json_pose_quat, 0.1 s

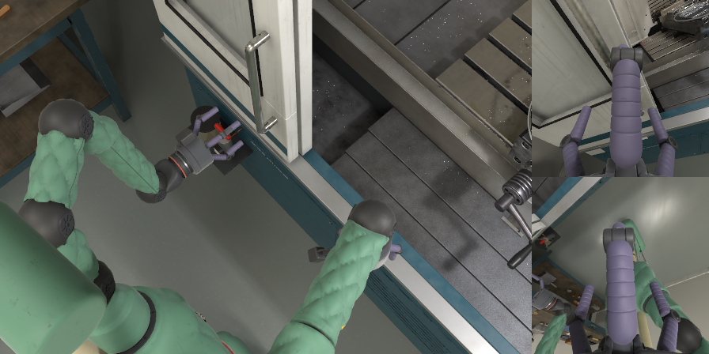R 468 -160 1343, 0 0 -100, 0 -100 0, 102. L 522 321 1168, 100 0 -3, 0 -100 1, 102. Camera 115 -399 2778, 21 32 -92, 75 -66 -6
{"right": {"position": [0.468, -0.160, 1.343], "rotation": [0.000, 1.000, 0.000, -0.001], "gripper": 0.102}, "left": {"position": [0.522, 0.321, 1.168], "rotation": [0.006, 0.718, 0.002, 0.696], "gripper": 0.102}}

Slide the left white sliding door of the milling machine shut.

{"left": {"position": [0.531, 0.327, 1.167], "rotation": [0.000, 0.708, 0.001, 0.706]}}
